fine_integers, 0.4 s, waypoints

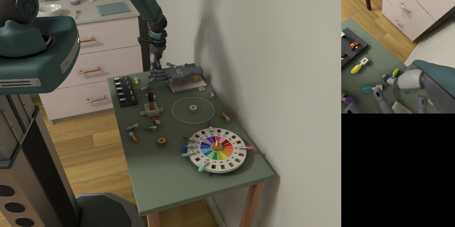R 373 459 813, 12 -59 -80, -15 79 -60, 0, tips 56 45 116, 20 43 121, 6 32 81. Base. Camera 393 -664 1517, 2 77 -64, 100 -4 -2
37273,45925,81294,-2803,29073,-9647,0,5608,4507,11560,1977,4313,12144,624,3179,8054,0,0,0

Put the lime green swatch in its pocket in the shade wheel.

37403,46019,81893,-2770,29063,-9634,0,5497,4583,11582,1989,4547,12105,643,3299,8180,7,0,-5
